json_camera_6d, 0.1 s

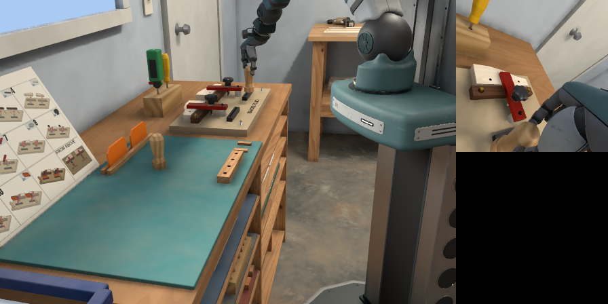R 75 -288 1555, 3 92 40, -42 -35 84, 16, tips 15 25 124, 15 68 125, 6 44 65. Base. Camera 1284, -3 -92 -39
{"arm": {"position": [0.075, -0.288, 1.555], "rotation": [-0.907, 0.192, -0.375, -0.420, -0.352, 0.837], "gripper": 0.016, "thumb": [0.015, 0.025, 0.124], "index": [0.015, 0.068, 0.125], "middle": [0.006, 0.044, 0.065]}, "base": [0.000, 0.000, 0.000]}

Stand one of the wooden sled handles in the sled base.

{"arm": {"position": [0.091, -0.310, 1.601], "rotation": [-0.926, 0.180, -0.332, -0.376, -0.371, 0.849], "gripper": 0.001, "thumb": [0.016, 0.040, 0.120], "index": [0.017, 0.052, 0.121], "middle": [0.006, 0.044, 0.063]}, "base": [0.000, 0.000, 0.000]}
